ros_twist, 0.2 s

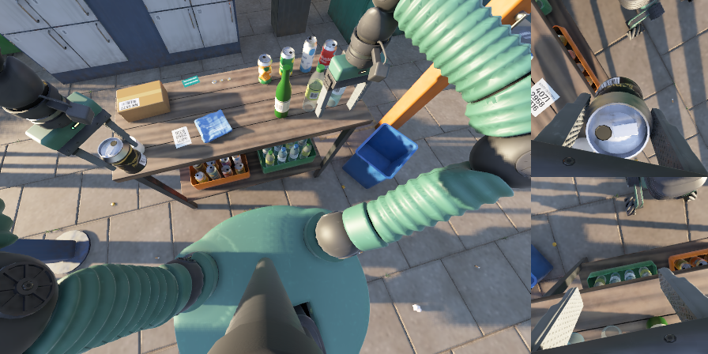R 385 -311 1110, -1 0 -100, 0 100 0, 88. L 401 280 1111, 0 0 -100, -71 70 0, 67. Base. Camera 88 -17 1511, 35 -10 -93, -28 -96 0

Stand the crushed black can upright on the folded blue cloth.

right_twist: {linear: {x: 0.000, y: 0.000, z: 0.000}, angular: {x: 0.00, y: 0.00, z: 0.00}}
right_gripper: {position: 0.088}
left_twist: {linear: {x: 0.000, y: 0.000, z: 0.000}, angular: {x: 0.00, y: 0.00, z: 0.00}}
left_gripper: {position: 0.063}
cmd_vel: {linear: {x: 0.172, y: 0.021}, angular: {z: 0.00}}
